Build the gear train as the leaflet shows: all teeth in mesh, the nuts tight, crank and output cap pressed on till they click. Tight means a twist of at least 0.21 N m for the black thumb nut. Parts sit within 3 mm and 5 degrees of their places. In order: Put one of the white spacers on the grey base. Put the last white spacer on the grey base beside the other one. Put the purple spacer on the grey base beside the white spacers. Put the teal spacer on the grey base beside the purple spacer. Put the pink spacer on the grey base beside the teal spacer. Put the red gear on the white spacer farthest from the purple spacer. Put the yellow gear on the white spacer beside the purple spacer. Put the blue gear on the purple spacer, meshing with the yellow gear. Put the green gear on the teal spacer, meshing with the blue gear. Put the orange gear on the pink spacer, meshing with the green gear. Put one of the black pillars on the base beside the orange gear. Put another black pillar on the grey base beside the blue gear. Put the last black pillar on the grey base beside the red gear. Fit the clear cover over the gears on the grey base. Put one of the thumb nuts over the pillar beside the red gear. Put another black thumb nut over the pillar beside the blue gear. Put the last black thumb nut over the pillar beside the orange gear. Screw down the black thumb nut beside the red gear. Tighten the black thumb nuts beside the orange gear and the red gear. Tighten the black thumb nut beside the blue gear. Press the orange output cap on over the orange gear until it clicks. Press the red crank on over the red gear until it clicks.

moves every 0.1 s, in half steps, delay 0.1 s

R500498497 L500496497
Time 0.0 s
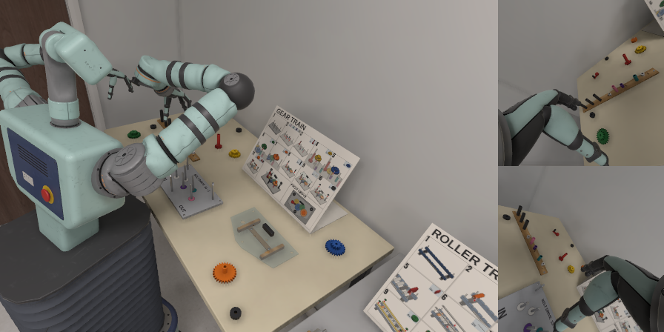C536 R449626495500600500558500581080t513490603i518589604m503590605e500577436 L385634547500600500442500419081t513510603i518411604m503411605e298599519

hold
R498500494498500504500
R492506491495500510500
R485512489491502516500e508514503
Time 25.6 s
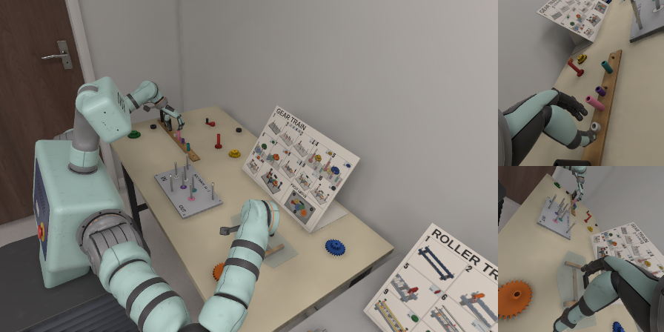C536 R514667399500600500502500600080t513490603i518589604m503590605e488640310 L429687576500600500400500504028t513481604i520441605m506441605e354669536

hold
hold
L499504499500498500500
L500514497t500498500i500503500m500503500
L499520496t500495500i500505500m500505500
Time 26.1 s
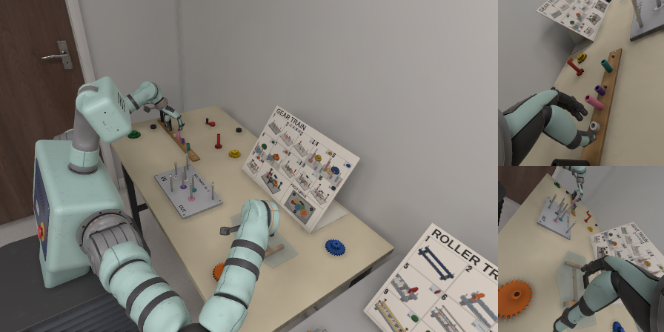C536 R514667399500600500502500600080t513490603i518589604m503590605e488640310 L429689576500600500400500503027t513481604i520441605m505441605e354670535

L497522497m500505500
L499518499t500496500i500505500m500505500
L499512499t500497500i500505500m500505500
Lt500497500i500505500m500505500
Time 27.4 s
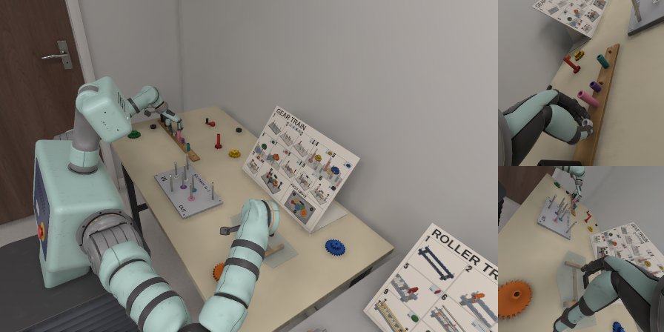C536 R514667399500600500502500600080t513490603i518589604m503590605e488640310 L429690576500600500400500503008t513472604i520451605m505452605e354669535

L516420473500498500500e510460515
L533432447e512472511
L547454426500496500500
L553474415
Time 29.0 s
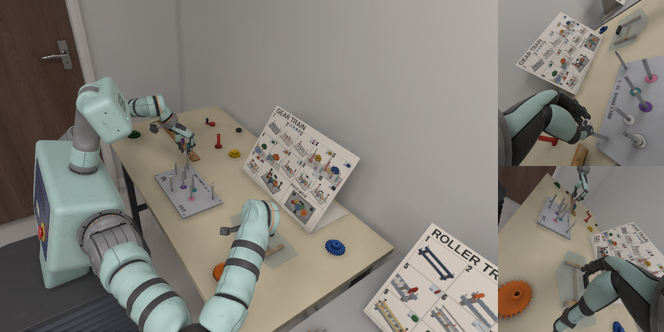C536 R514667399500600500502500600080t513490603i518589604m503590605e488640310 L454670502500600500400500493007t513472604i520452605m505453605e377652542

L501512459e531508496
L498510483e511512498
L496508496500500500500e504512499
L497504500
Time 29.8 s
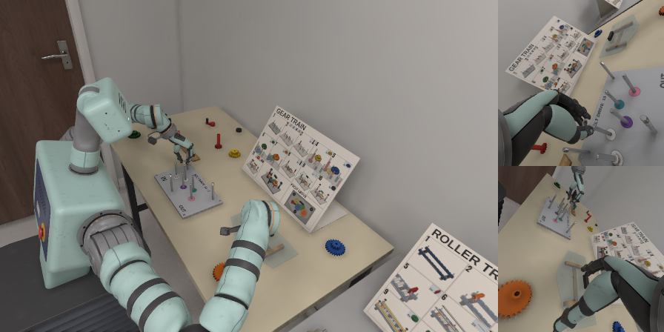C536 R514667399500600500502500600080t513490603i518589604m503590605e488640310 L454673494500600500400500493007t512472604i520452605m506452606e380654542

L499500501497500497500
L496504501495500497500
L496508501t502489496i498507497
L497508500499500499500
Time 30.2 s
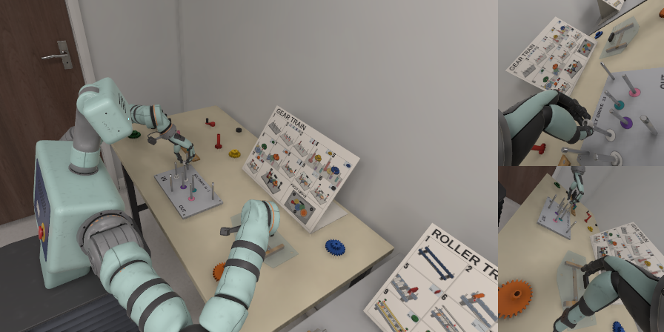C536 R514667399500600500502500600080t513490603i518589604m503590605e488640310 L454674494501600498400501493007t512472604i520452605m506452606e379656541

L497510500
L497512500
L499516499
L499524499
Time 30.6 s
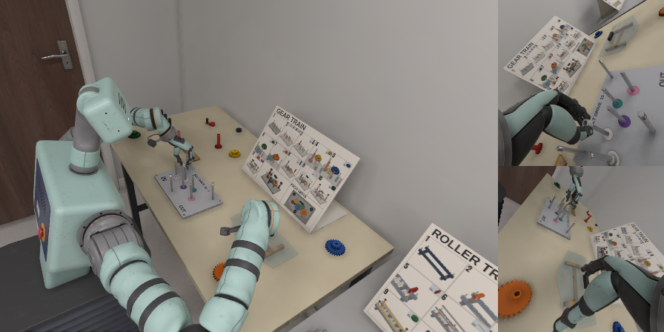C536 R514667399500600500502500600080t513490603i518589604m503590605e488640310 L454677495501600497400501493007t512472604i520452605m506452606e378659541

L497536500t503489497
L497546500
L499548499e490548485
L499542499t502491497i499505498m499503498e491544487
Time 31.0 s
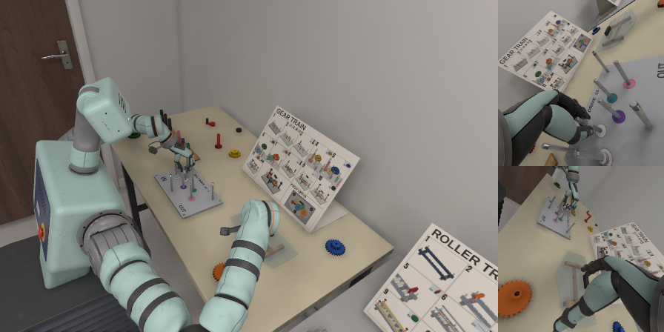C536 R514667399500600500502500600080t513490603i518589604m503590605e488640310 L454687495501600497400501493008t513472604i520452605m506453606e375667539

L497528500t500497499i500502499m500501499e492530491
L499516499t499500500i500499500m500499500
L499506499t500501500i500499500m501498500
Lt500502500i500498500m500498500
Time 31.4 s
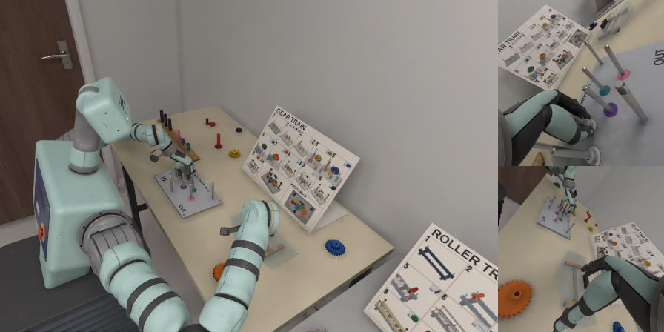C536 R514667399500600500502500600080t513490603i518589604m503590605e488640310 L454693494501600497400501493010t512474604i520451605m506452605e374671538

Lt500502500i500498500m500497500
Lt500505500i500494500m500493500
Lm500493500
Lt501502500
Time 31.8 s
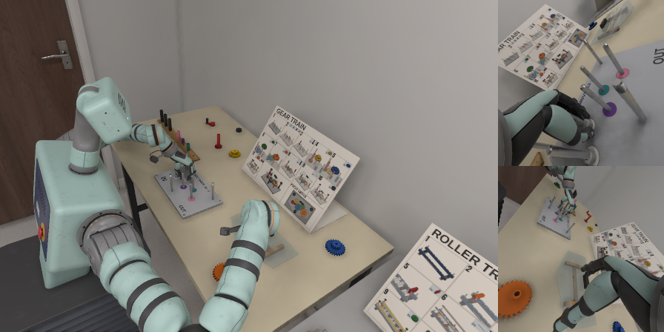C536 R514667399500600500502500600080t513490603i518589604m503590605e488640310 L454693494501600497400501493017t512477604i520447605m506447605e374671537

Lm499498500
hold
L497494500
L497482500
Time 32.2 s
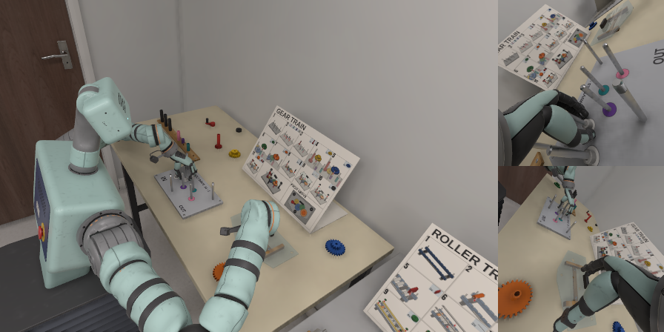C536 R514667399500600500502500600080t513490603i518589604m503590605e488640310 L454693494501600497400501493022t513478604i520444605m505443605e374671538

L497468500m500501500
L499444501
L498422504t500503500i500497500m500497500
L495414515500498500500i500496500
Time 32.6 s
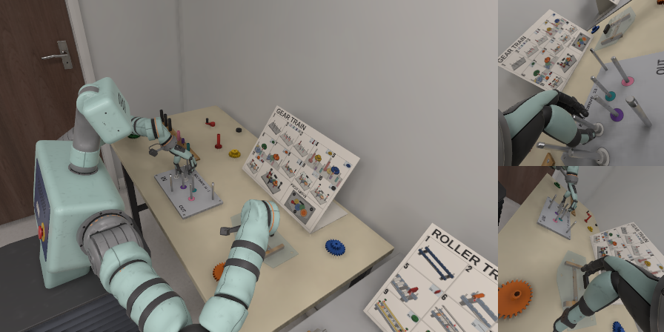C536 R514667399500600500502500600080t513490603i518589604m503590605e488640310 L454681495502600498400501493022t513478604i520444605m505443605e376661540

L492420534500496500500e490444509
L486450563500490500500e461470505
L481482587500482500500e439486501
L479498596501480501500e434494497
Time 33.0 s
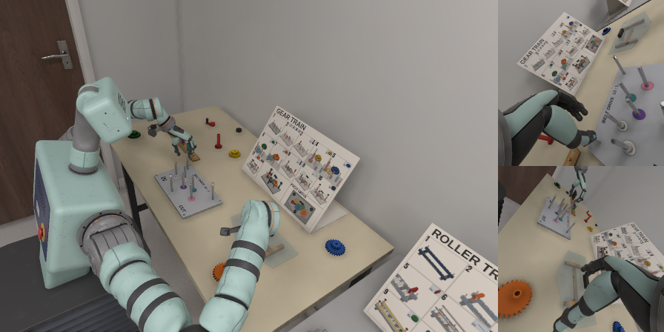C536 R514668399500600500502500600080t513490603i518589604m503590605e488640310 L452670508502600497401501485028t513481604i520440605m505440605e368652542

L480500598501482501500e441498494
L479502596501482501500e451502493
L479504596501482501500e461504492
L480504598503482500500e469504492
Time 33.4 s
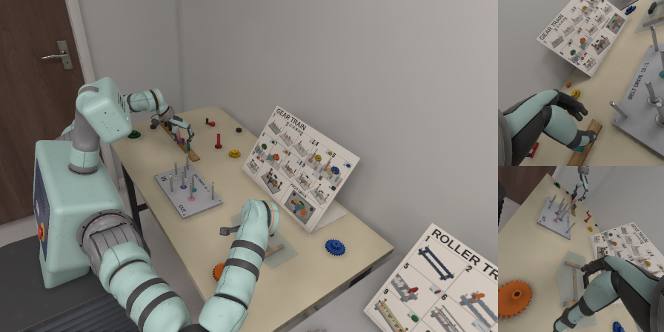C536 R514667399500600500502500600080t513490603i518589604m503590605e488640310 L447671530501600497404500471028t513481604i520440605m505440605e356652540

L480502598503482500500e476504494
L480504598503480503500e486508496
L480506595503480503500e492510497
L482524583503484500500e496522496
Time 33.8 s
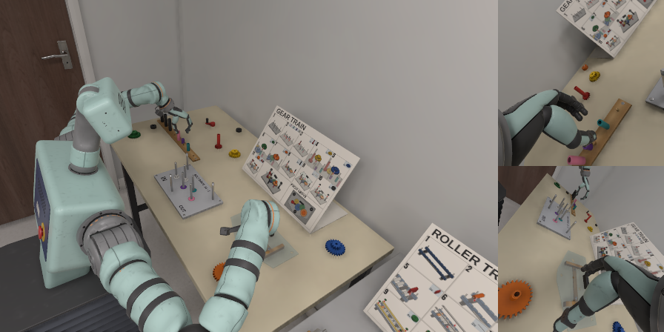C536 R514667399500600500502500600080t513490603i518589604m503590605e488640310 L443672552500600498409499458028t513481604i520440605m505440605e351653539

L483542566503488500500e498536494
L490548541503492500500
L496542517
L497530503
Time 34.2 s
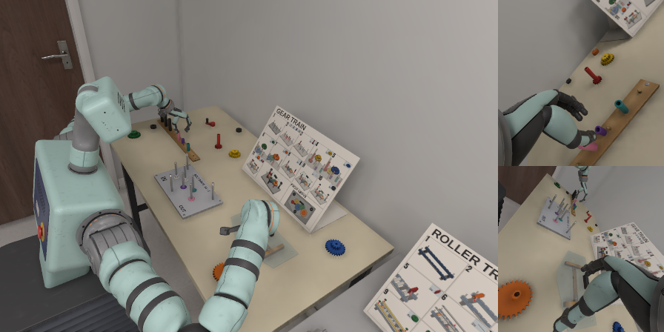C536 R514667399500600500502500600080t513490603i518589604m503590605e488640310 L441682561501600499412500453028t513481604i520440605m505440605e350660537

L499514499
L499506499
hold
hold
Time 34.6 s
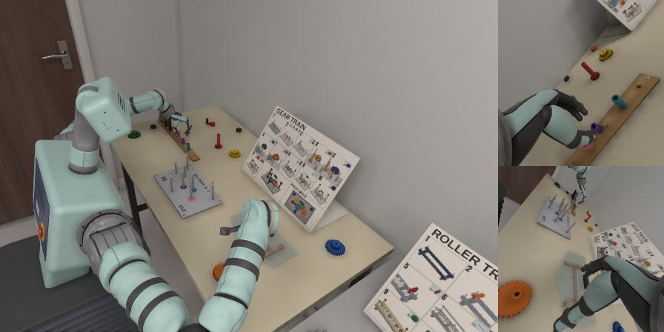C536 R514667399500600500502500600080t513490603i518589604m503590605e488640310 L441684561500600499412500453028t513481604i520440605m505440605e350661537

hold
L497506497
L496514496501500501500t500497500i500503500m500503500
L497522497t500495500i500505500m500505500
L497524497t500495500m500505500
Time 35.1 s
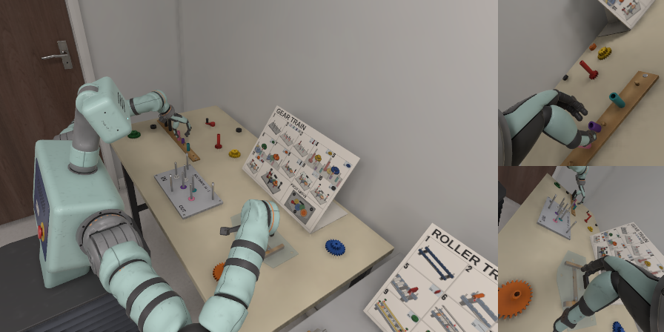C536 R514667399500600500502500600080t513490603i518589604m503590605e488640310 L440686561500600500412500453027t513480604i520441605m505441605e350662536

L497520497t500495500i500505500m500505500
L499514499t500496500i500505500m500505500
L499506499t500496500i500505500m500505500
Lt500496500i500505500m500505500
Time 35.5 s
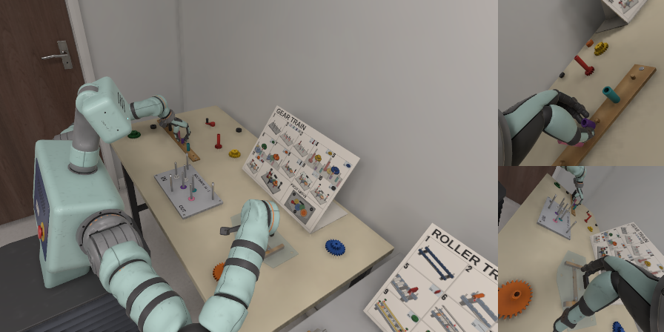C536 R514667399500600500502500600080t513490603i518589604m503590605e488640310 L440692561500600500412500453014t513474604i520448605m505448605e349665535

Lt500496500i500505500m500505500
Lt500498499i499501499m500501499
L499494499t500494498i499502499m500502498
L499482499t501489496i499504498m500504497
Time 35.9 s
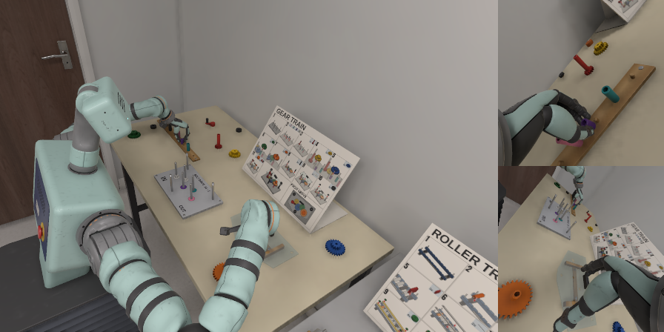C536 R514667399500600500502500600080t513490603i518589604m503590605e488640310 L440692561500600500412500453010t513473605i520451605m505451606e349665536

L497464497t501488496
L501440489i499506498m500505498
L501422477500502500500e511458512
L503434468500512500500
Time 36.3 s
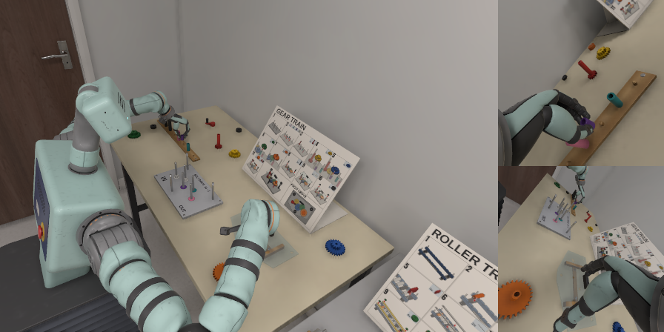C536 R514667399500600500502500600080t513490603i518589604m503590605e488640310 L441684560500600500412500453008t513471604i520450605m505451605e350660537

L504458462500520500500m500506498
L504474462500528500500
L504484462499534499500
L506492455499536499500
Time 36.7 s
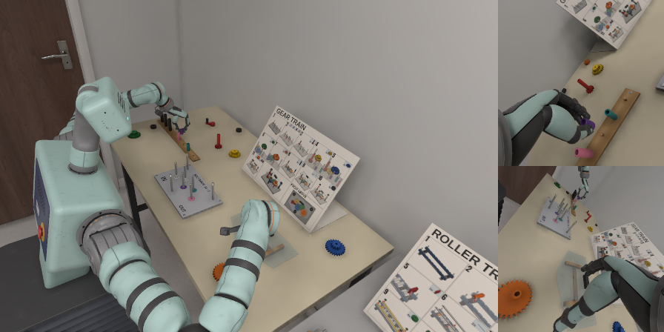C536 R514667399500600500502500600080t513490603i518589604m503590605e488640310 L442674552499600501406500466008t513471604i520451605m505451605e351655538

L506492447500536500500
L506492444499536501500e520514504
L506492441499538501500
L508492440500536500500
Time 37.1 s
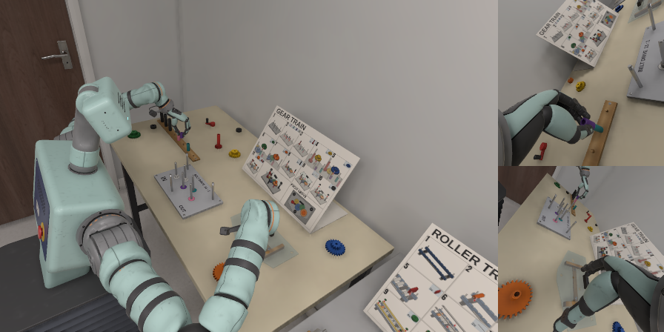C536 R514667399500600500502500600080t513490603i518589604m503590605e488640310 L444673539499600500400499497008t513471604i520451605m506451605e354657539

L506490441500536500500
L506492441497536500500
L508492440497536500500
L508492442500536500500e538514504
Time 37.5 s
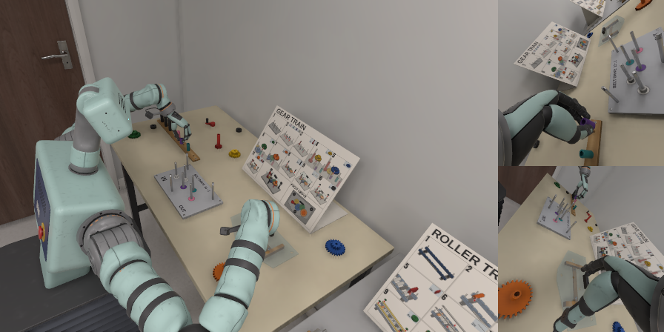C536 R514667399500600500502500600080t513490603i518589604m503590605e488640310 L446671528500600501402499521008t513471604i520451605m506451605e358658539

L508492442500536500500
L508492442497536500500
L506492441497536500500
L506492441500536500500
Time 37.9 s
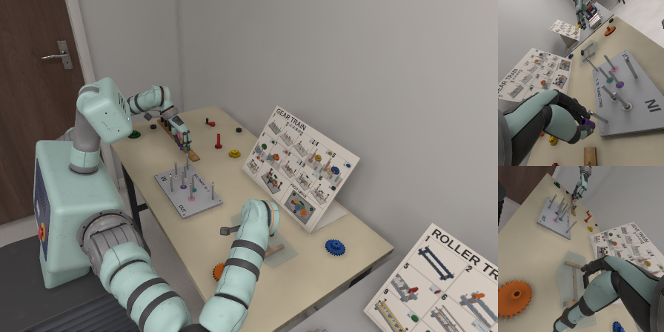C536 R514667399500600500502500600080t513490603i518589604m503590605e488640310 L448670513499600500414499551008t513471604i520451605m506451605e368660541

L506492441500536500500
L508492442499536499500
L508490442499536499500e558512494
L506490441499536501500
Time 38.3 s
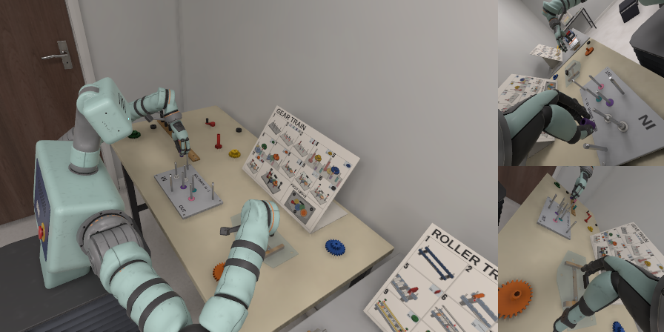C536 R514667399500600500502500600080t513490603i518589604m503590605e488640310 L451669500500600501432499573008t513471604i520451605m506451605e379661540

L508492442499536501500
L508492445499534499500
L504494451499532499500
L502502463500524500500
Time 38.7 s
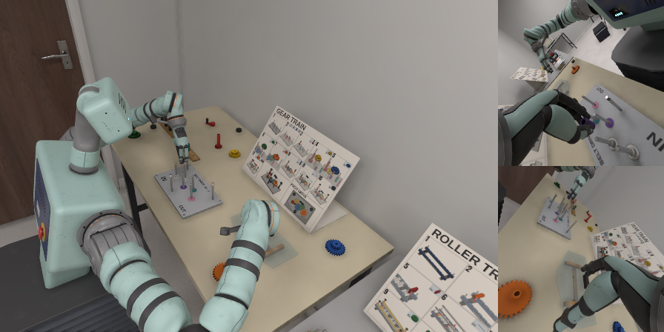C536 R514667399500600500502500600080t513490603i518589604m503590605e488640310 L453668488500600501454499589008t513471604i520451605m506451605e391661539

L502512475500514500500
L499514487
L497510497
L497504500
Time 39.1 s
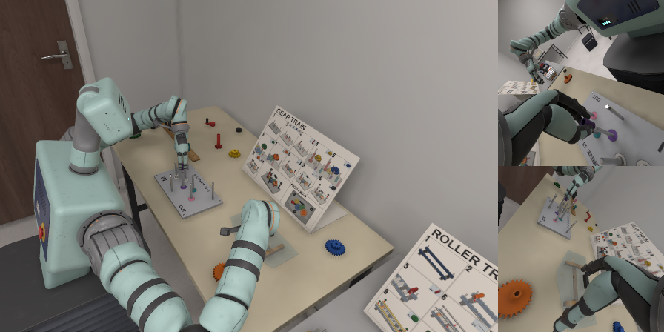C536 R514667399500600500502500600080t513490603i518589604m503590605e488640310 L454671483499600501462499593008t513471604i520451605m506451605e394663537

L497500500
hold
hold
L499500501495500497500
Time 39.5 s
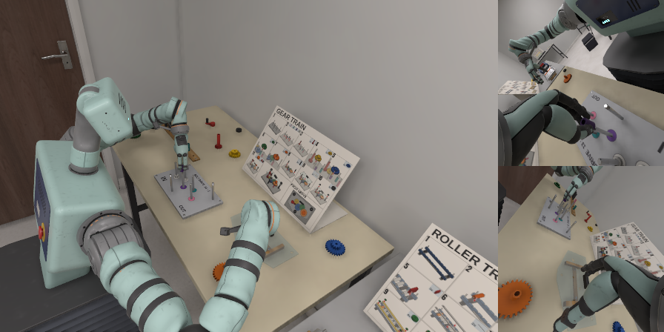C536 R514667399500600500502500600080t513490603i518589604m503590605e488640310 L454671483500600501462499593008t513471604i520451605m506451605e394663537

L498502504492500494500
L497504505493500493500
L498502504495500494500
L499502501
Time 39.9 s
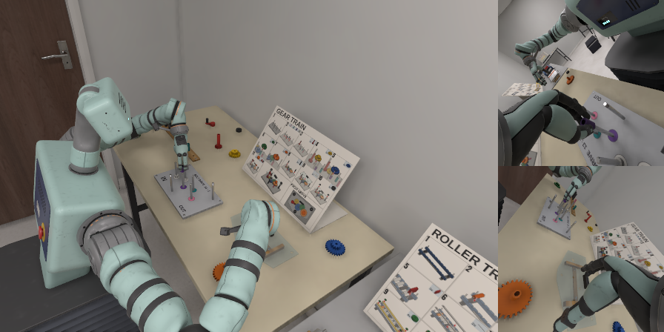C536 R514667399500600500502500600080t513490603i518589604m503590605e488640310 L454672484504600495462506592008t513471604i520451605m506451605e391667537

L497502500499500499500e502514493
L497502500
L497504500
L497508500
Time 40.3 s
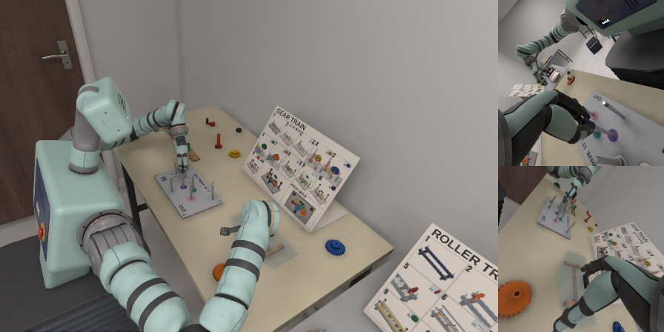C536 R514667399500600500502500600080t513490603i518589604m503590605e488640310 L454673484505600495462507592008t513471604i520451605m506451605e391670536

L499512499
L499516499
L497522500
L497536500
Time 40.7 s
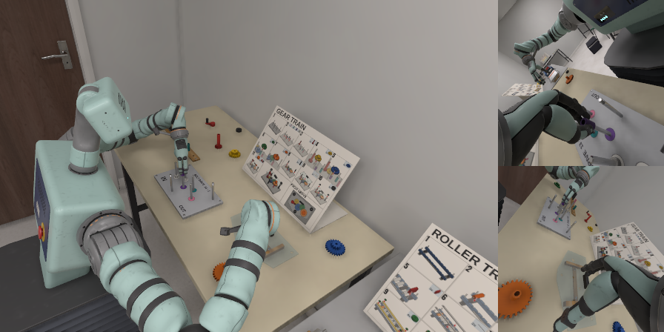C536 R514667399500600500502500600080t513490603i518589604m503590605e488640310 L454678483505600495463507592008t513471604i520451605m506451605e389673535

L497548500
L497548500
L497540500t500493498i499503499m499505498e493536483
L497528500500500500500t500498499i500501499m500502499
